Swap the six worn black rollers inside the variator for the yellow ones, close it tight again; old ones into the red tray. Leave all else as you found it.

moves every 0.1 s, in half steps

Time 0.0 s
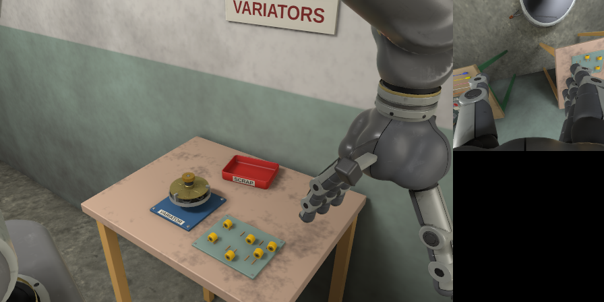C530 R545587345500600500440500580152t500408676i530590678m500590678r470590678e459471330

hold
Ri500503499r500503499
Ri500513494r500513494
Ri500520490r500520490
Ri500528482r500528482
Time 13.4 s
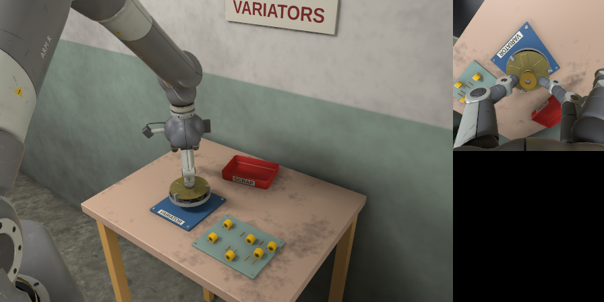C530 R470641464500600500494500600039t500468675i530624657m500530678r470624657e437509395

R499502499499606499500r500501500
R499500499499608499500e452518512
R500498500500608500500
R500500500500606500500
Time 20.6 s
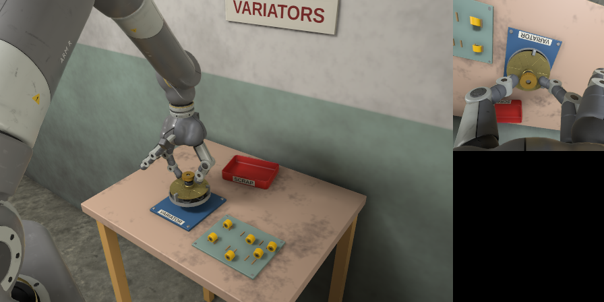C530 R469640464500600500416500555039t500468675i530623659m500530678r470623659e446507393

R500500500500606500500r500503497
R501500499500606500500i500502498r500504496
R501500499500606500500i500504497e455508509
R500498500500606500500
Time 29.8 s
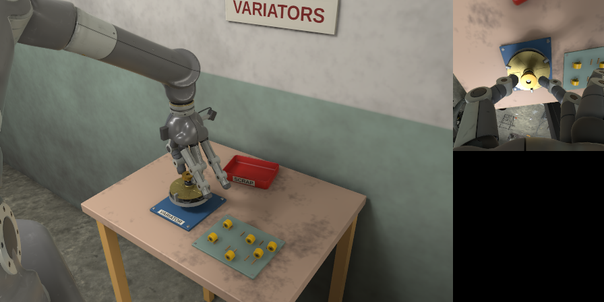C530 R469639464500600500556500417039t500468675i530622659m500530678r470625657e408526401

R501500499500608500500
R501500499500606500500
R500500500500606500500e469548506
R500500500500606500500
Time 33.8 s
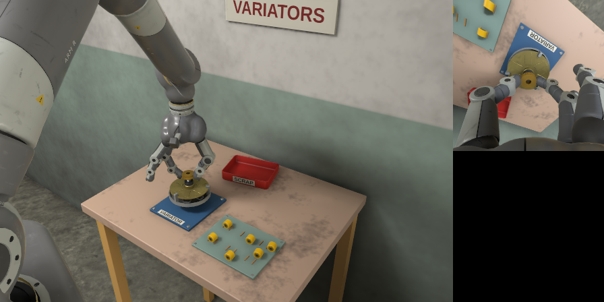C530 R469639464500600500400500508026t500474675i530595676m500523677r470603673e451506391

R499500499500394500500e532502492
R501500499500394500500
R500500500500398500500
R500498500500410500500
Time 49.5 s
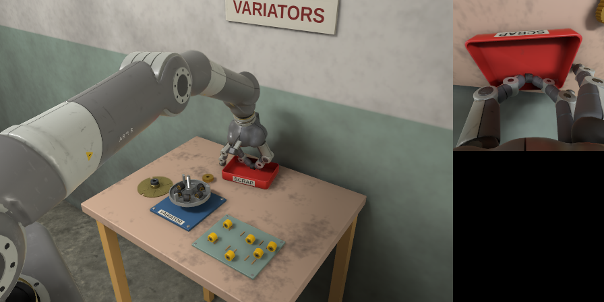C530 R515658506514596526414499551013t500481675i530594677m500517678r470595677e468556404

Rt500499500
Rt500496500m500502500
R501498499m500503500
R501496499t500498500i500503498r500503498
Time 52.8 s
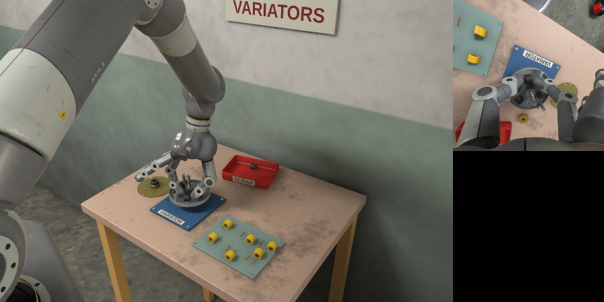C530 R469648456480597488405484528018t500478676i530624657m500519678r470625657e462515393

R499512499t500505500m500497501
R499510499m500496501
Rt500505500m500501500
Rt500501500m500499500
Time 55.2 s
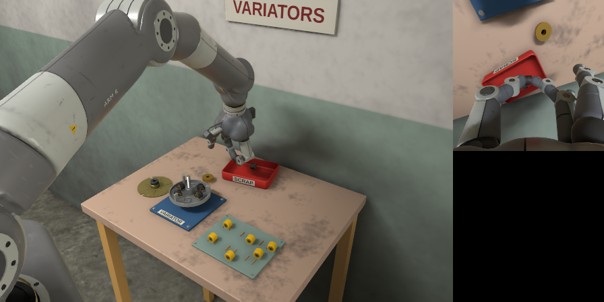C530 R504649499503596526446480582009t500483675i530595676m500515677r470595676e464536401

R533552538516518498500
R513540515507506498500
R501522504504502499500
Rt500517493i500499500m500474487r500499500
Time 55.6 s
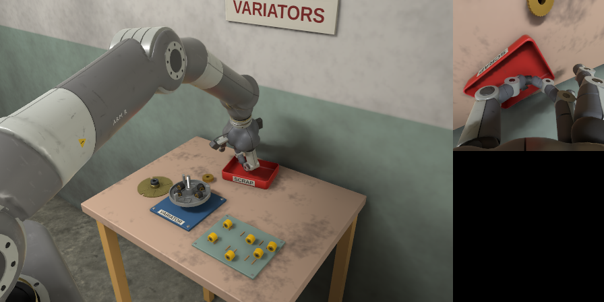C530 R508657504506595532453475585009t500483675i530595676m500515677r470595676e466546403

Rt500511496i500498501m500482492r500498501
R501500499t500508497m500487495
hold
Ri500500499r500501500
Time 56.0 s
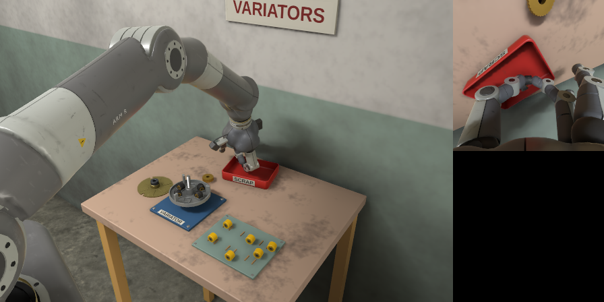C530 R508657504506594533453474584010t500482675i530593677m500516678r470594677e466545403

Rt500504498i500501500m500493497r500501500
Rt500501500i500501500m500499500
Rt500499500m500501500r500499500
Rt500497500i500499500m500502500
Rm500502500
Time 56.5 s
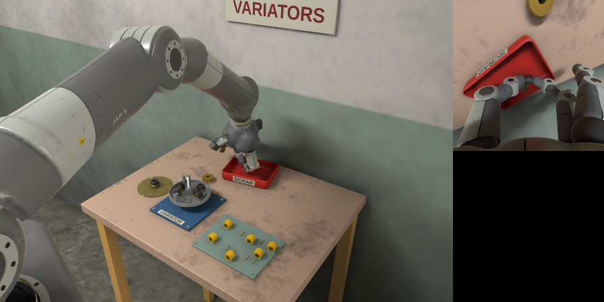C530 R508657504506594533453474584014t500480676i530593677m500518678r470593677e466545403

hold
Ri500502499m500501500r500502499
Rt500499500i500515492r500515493
R500498500t500496500i500517491m500504500r500521489
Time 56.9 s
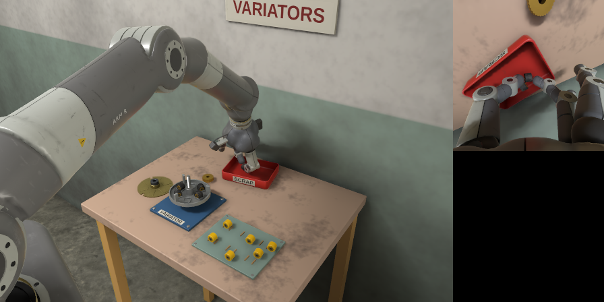C530 R508657504506594533453474584017t500479676i530600674m500519678r470601674e466545403

R500496500i500520488r500520488
R500494500i500516489r500515489
R500492500i500514490r500512490
R500484500i500510492r500509493
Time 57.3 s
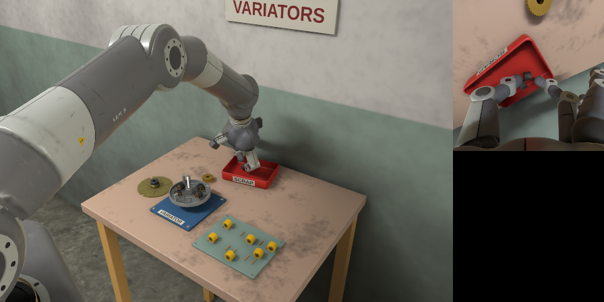C530 R508656504506594533453474584024t500475676i530621660m500522678r470620660e466544403

R500476500
R494470492499504501500t500502500m500496499
R484468476496514501500t500508497i500499500m500486495r500496503
R467466457494528503500t500503499i500504497m500495498r500500499e450430497
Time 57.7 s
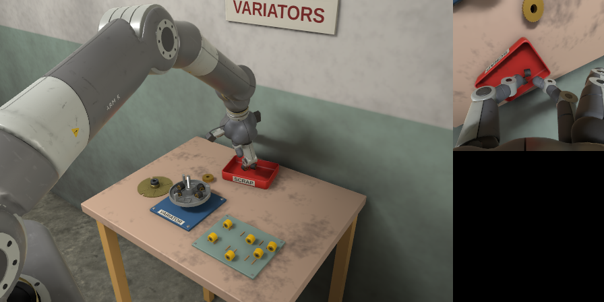C530 R506649501508595531460475588013t500479675i530619662m500515676r470622659e464537402

R448468433492542506500t500510497i500502498m500486495r500496503e429416493
R438470418492550506500t500498502i500506494m500506503r500503497e416414489
R436472411490554504500r500503498
R435474409489558503500i500505496
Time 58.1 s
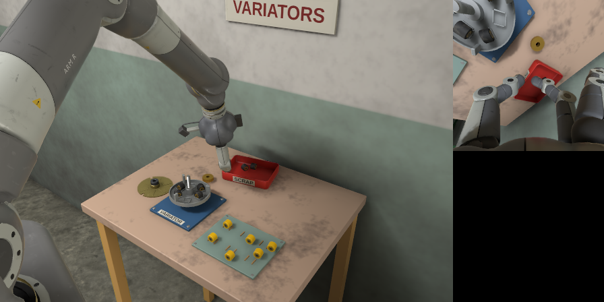C530 R492643482514597521498479598015t500479675i530619662m500517677r470624657e447518399

R433476411490558502500
R433482411492556500500t500499500
R436490413493554499500i500504496
R448504430494544497500
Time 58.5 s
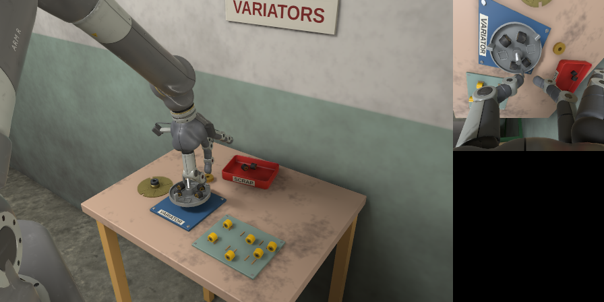C530 R478640463520597510538482591018t500478676i530622659m500519678r470625657e426508394

R468524455494528497500i500503497
R485528478496514499500i500504496
R496516493497506500500i500503497
hold
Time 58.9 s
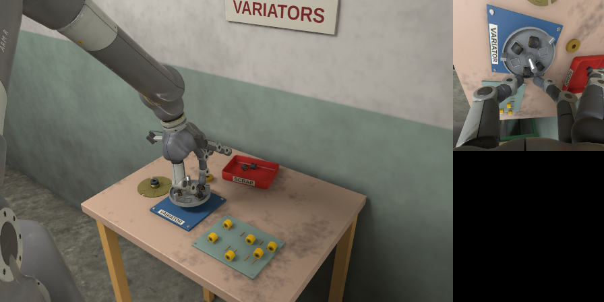C530 R476644459522597506547484587018t500478676i530621660m500519678r470625657e419509394

hold
R500500500
R500506500i500503497e494506503
R500514500500498500500e496512507
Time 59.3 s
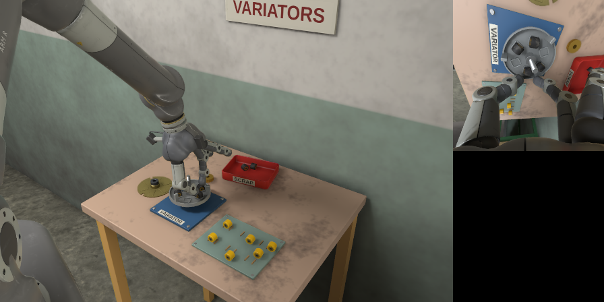C530 R476645459522597506546484587018t500478676i530620661m500519678r470625657e418510395

R500520500
R500522500i500503497
R500518500
R500514500i500503497
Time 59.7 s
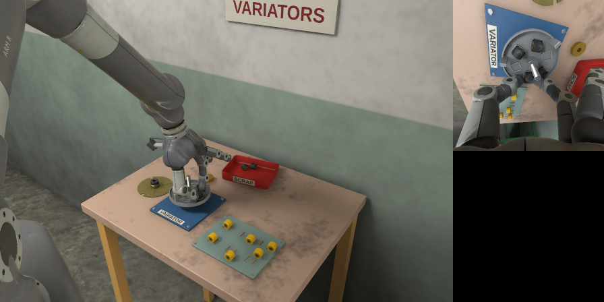C530 R475649459522597506546484587018t500478676i530618663m500519678r470625657e419513396

R501510499t500505500i500506494m500495500
R501506499i500507494
Rm500495500
R500504500t500501500m500498499
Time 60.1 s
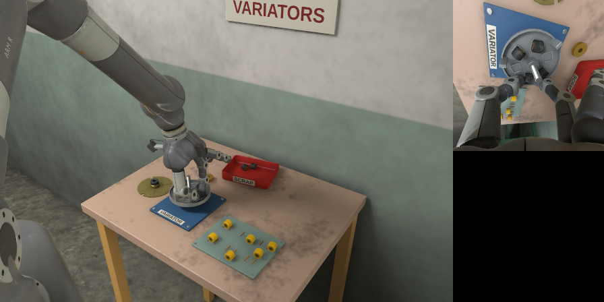C530 R475650459522597506546484587012t500481676i530623659m500517679r470625657e419513397

Rt500507497i500501499m500486494r500497503
Rt500514493i500495504m500475488r500493506
Rt500520491i500491507m500469484r500493506
R501496499t500519491r500492506
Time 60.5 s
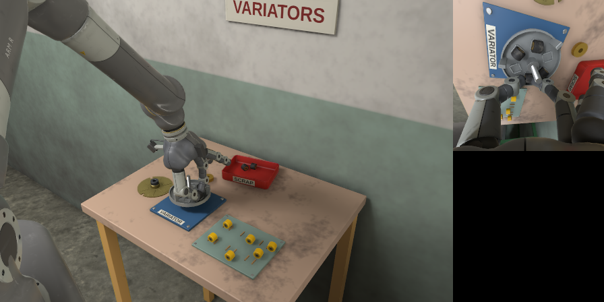C530 R475650459522597506546484587009t500483675i530618663m500515677r470619662e419514397

R500486497i500492506r500492506
R500468500500498500500i500492505r500492506
R504450504499496501500i500492505r500492505
R520444522497478503500i500492505r500492505
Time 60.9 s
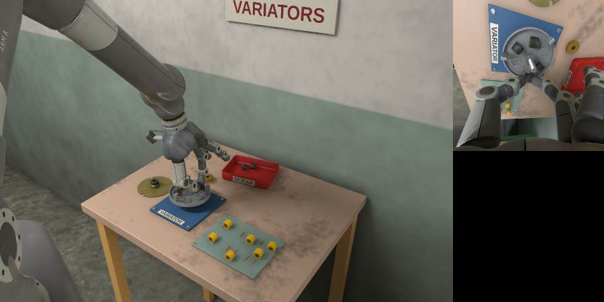C530 R476642460521598506542485589009t500483675i530609669m500515677r470609669e419510395

R545452552494448503500i500492505r500492505
R565470571493426504500i500492505r500492505
R575492581493416504500i500492504r500493504
R575506584496414501500e609552522
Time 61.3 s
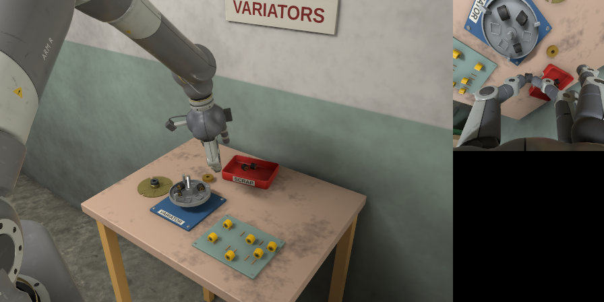C530 R490637476514598511487491599009t500483675i530599674m500515677r470600674e439511396

R572510584499414501500i500495502e604564520
R566516578501418501500e598574517
R562530568504428499500i500497501r500498501
R553544560504438499500
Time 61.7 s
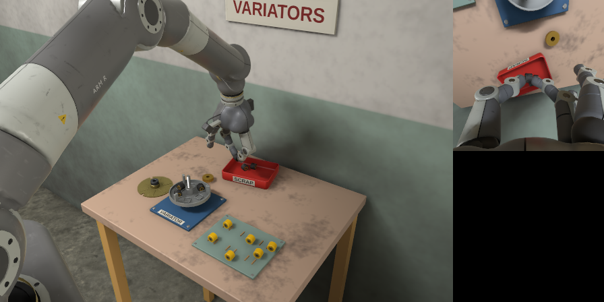C530 R504642492506599516435491575009t500483675i530595676m500515677r470599675e459528400

R536564543504456499500
R522580527504472499500
R507570513
R501550504503496500500
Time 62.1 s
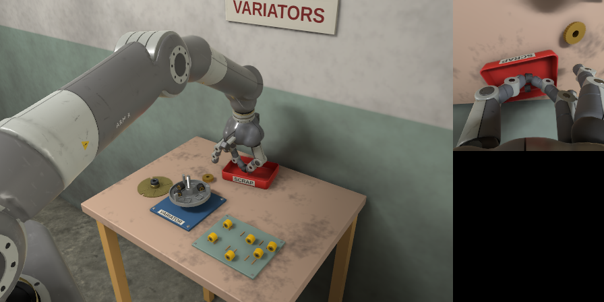C530 R508656497503598518422491562009t500483675i530594676m500515677r470598675e468547403

R499526501
hold
hold
hold
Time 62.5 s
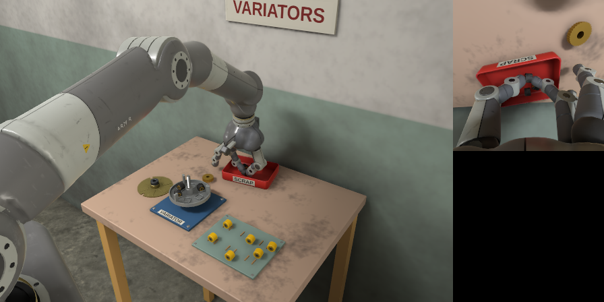C530 R508658497503598519422490561009t500483675i530594676m500515677r470598675e468549403

Rt500515494m500476489r500499500
Rt500506498m500490497
Rt500499500m500501500r500501500
Rt500498500m500502500r500501500
Rt500498500
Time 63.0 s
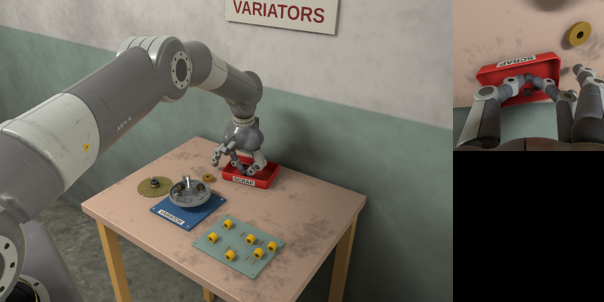C530 R508658497503598519422490561013t500481675i530594676m500518678r470598675e468549403

Rm500501499
Rt500497500i500502499m500502500r500501499
Rm500503500
R500496500i500507497m500503500r500506497
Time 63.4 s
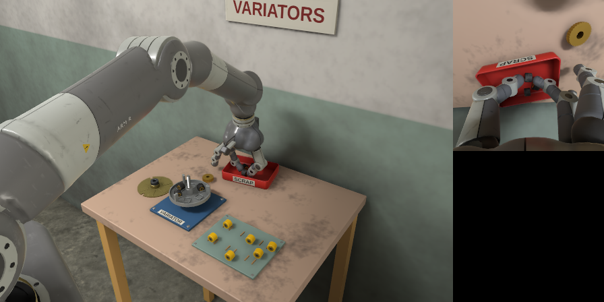C530 R508658497503598519422490561018t500478675i530596675m500520678r470599675e468549403

R500492500t500498500i500517491m500503500r500516491
R499488499t500498500i500520488r500516490
R500482497t500498500i500519488r500517488
R500472500500502500500t500501501i500516488m500499501r500513489
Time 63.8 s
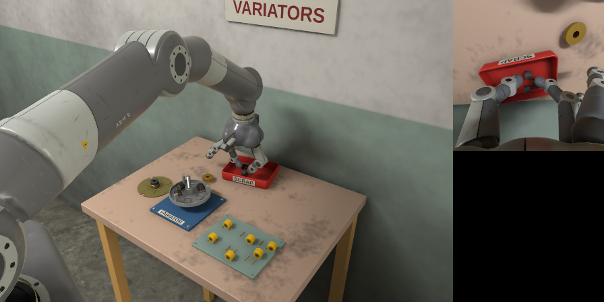C530 R508655497503598519422490562022t500476675i530618663m500522678r470615665e468547403

R493462496500508503500t500504499i500508494m500494498r500510491
R481454488501518504500t500501500i500504496m500499500r500507494
R460448475503542508500
R437450461503564514500i500503497m500502501r500504497
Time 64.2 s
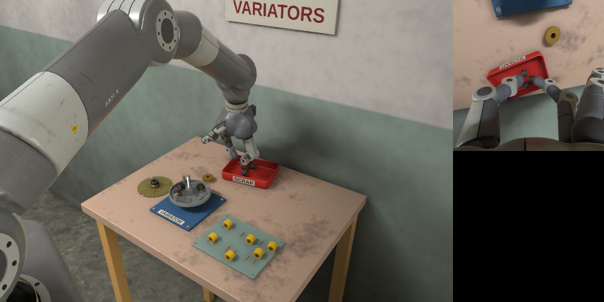C530 R502645493502598520439485578018t500478675i530621660m500520677r470623659e464533401

R421454452502578518500i500503497r500503497
R416460446500586520500i500503497e422410480
R414464445502588521500i500503497e418422479
R413466446502588521500
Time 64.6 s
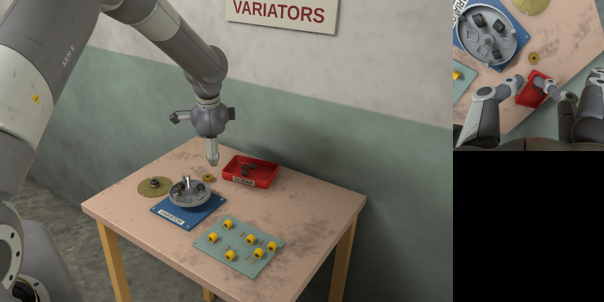C530 R483636482501598522503478597019t500478675i530620661m500520678r470625657e448513396

R414470445500590523500i500503497
R414476445500588523500
R424508452500576520500
R439544463499562516500i500503497
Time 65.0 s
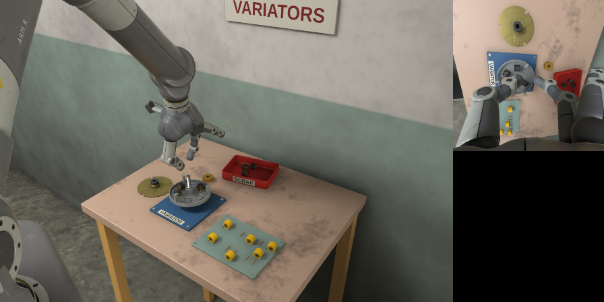C530 R465635470500597523562482576019t500478675i530619662m500520678r470625657e433501389

R463560478499538510500i500503497
R486552492499514504500i500506494
R497530497
R501510499500500500500
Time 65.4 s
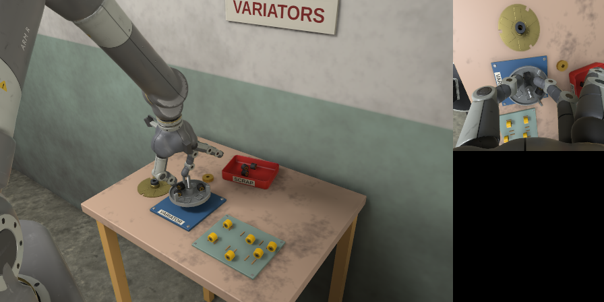C530 R462644469500597523572484568019t500478675i530618662m500520678r470625657e430505392

hold
hold
R501508501
R501518501
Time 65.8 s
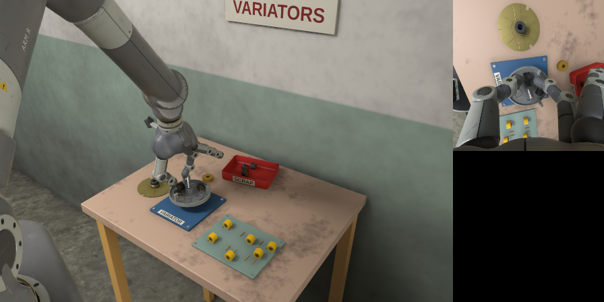C530 R462645469500597523572484568019t500478675i530619662m500520678r470625657e430506393

R499520501
R500518500
R500516500
R500516500t500503501m500497501
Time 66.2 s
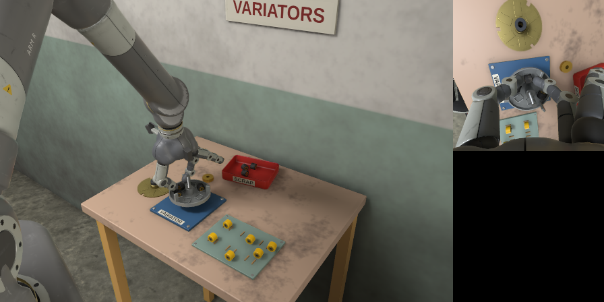C530 R462649469500597523572484568018t500478675i530619662m500519677r470625657e431508394

R499510501t500504501m500497501
Rt500504500m500496500
Rt500505500m500494500
Rt500501499m500498499
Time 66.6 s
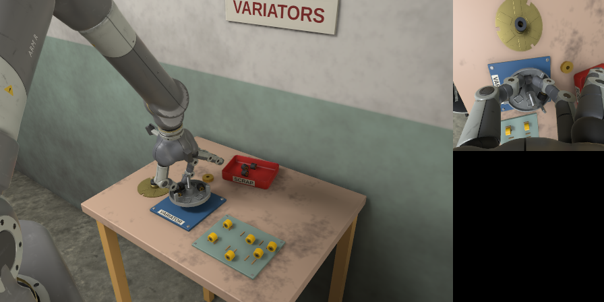C530 R462650469500597523572484568012t500481676i530619662m500517679r470625657e432509395

Rt500508497i500504496m500487495r500497503
Rt500515493i500501500m500476488r500493506
Rt500521491i500497503m500469484
R500490500t500520491i500494504r500492506
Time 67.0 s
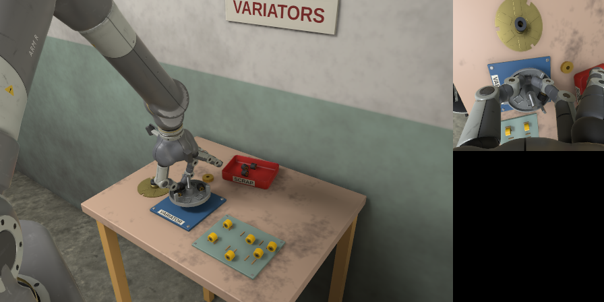C530 R462650469500597523572484568009t500483675i530617663m500515677r470619662e432509395

R500474500t500515494i500492506m500478490r500492506e490486490
R503448503501502501500t500509497i500492506m500486495r500492506e484474482
R513430507500510503500t500508497i500492505m500487495r500492505
R544432520497538509500r500492505
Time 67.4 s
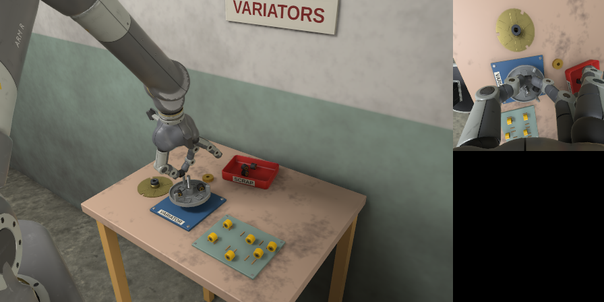C530 R464638470500597523577486562010t500482676i530607671m500516678r470609669e429504391

R577450538497568514500t500511495i500498501m500483493r500492505
R598484554497586520500t500513495i500496502m500480492r500492505
R607512559497594520500t500515494i500494503m500477490r500492504
R611524558497596520500t500517493i500495503m500474488
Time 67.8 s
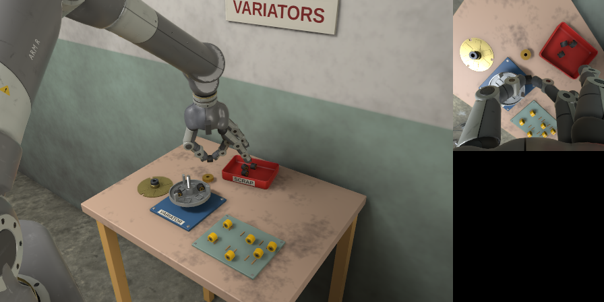C530 R486635482500598520600500501009t500483675i530602673m500515677r470600674e432515399

R607526556499596518500t500519491i500495502m500472486r500496502
R597526549500586517500i500496502m500471485r500496502
R584524545500576514500t500519491
R577530541502568510500i500496501
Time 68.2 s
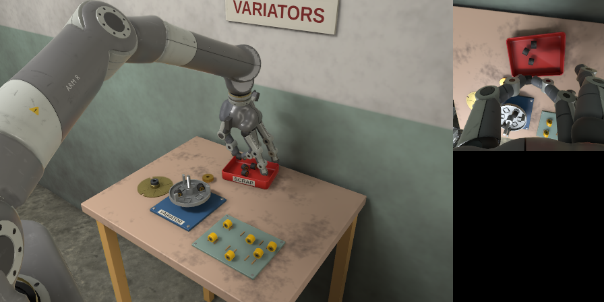C530 R507641492500598517580510441009t500483675i530598675m500515677r470595676e446538407

R563552533503554508500
R550566526502542507500
R530562515501526504500
R511548505
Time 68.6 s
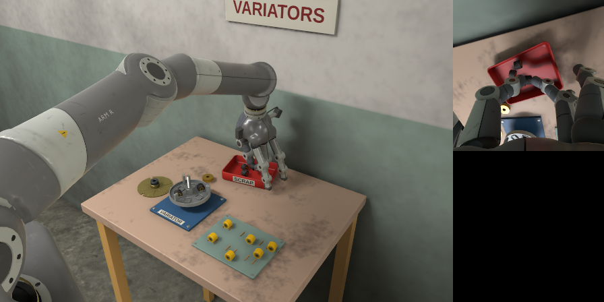C530 R515654497500599517561513422009t500483675i530594676m500515677r470595676e460559407

R501524501
Rt500517492i500500501m500473487r500499500
Rt500512495i500498501m500481492r500498501
Rt500508497m500487495
R500500500t500506497i500499500m500490496r500499500
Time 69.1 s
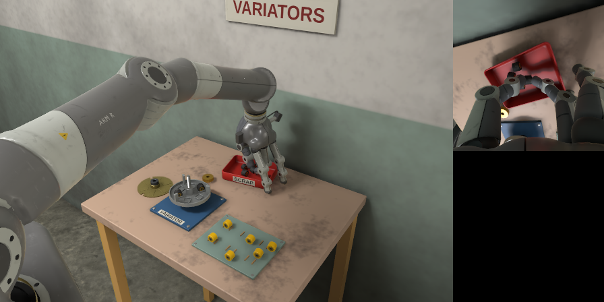C530 R515656497501598518561514422010t500483675i530593677m500515678r470593677e460561407

Rt500503499i500501500m500496499r500500499
Rt500500499i500502499m500500499r500501499
Rt500499500m500502500
Rt500498500m500502500r500501500
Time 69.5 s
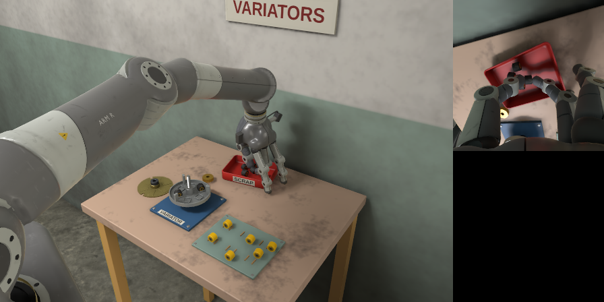C530 R515656497501598518561514422013t500481675i530594676m500518678r470594676e460561407

Rt500498500m500501500
Rt500497500m500502500
R500498500t500496500i500515493m500503500r500514493
R500496500t500496500i500520489m500504500r500517491
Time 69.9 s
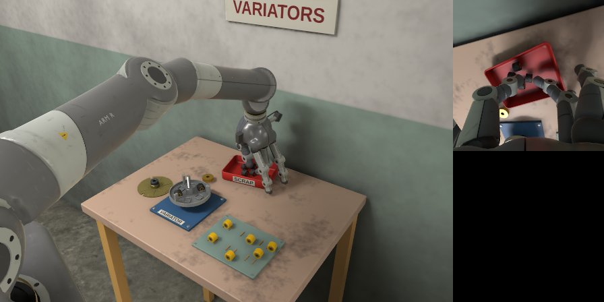C530 R515656497501598518561514422019t500478675i530602673m500520678r470601674e460561407

R500492500i500517490r500517490
R500488500i500515489r500516489
R500480500i500512491r500514489
R499474499t500502500i500511492m500498500r500512491
